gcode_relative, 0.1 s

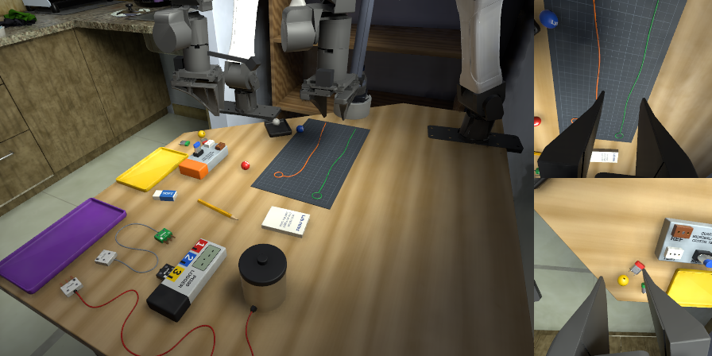R 245 -283 88, 6 -6 -100, 97 24 5, 42. L 217 -11 95, 8 2 -100, 12 99 3, 40. Camera 864 91 411, -73 -31 -60, -36 93 -4

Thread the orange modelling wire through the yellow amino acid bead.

T1 G91 G1 X1.1 Y-9.7 Z-0.9 A0.1 B0.0 C-3.9 S42.0
T2 G91 G1 X-8.8 Y-5.3 Z-0.4 A0.3 B1.3 C0.7 S40.0
